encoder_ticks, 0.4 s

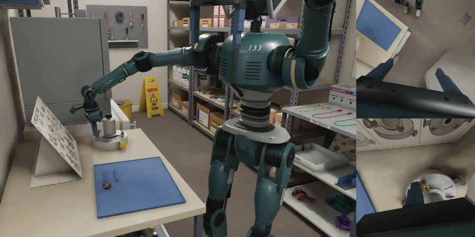R joints 73 68 -104 51 -77 67 -3, 409 -615 85, -8 0 -100, -26 -97 3, 0. L joints 139 18 -128 55 -43 103 -153, 520 190 564, 0 0 -100, 0 100 0, 110. Torso joints 494. Base. Camera 1070 621 594, -67 -67 -31, -71 71 0
2878,2818,863,2634,1167,2813,2014,0,3628,2249,595,2671,1560,3225,306,110,494,0,0,2048

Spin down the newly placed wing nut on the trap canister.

2841,2803,885,2509,1212,2823,1898,0,3629,2250,595,2672,1561,3225,307,110,494,0,0,2048
